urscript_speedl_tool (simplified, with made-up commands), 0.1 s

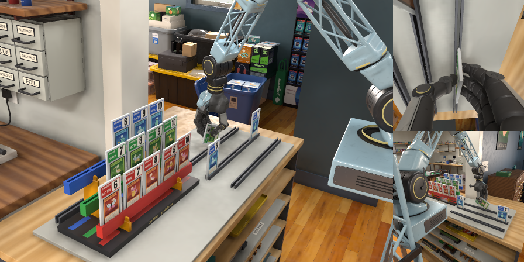R 91 640 1470, -1 99 15, -86 -9 50, 0, tips 0 -13 175, 30 10 178, 0 10 178, -30 10 178. Base. Camera 743, 2 40 92, 100 -5 0

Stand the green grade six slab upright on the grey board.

speedl(in_tool([-0.007, 0.000, -0.039, 0.06, 0.74, 0.05]), a=5)
rq_move(255)
set_thumb([0.000, 0.000, 0.000])
set_index([0.000, 0.000, 0.000])
set_middle([0.000, 0.000, 0.000])
set_ring([0.000, 0.000, 0.000])
set_base([0.000, 0.000, 0.00])
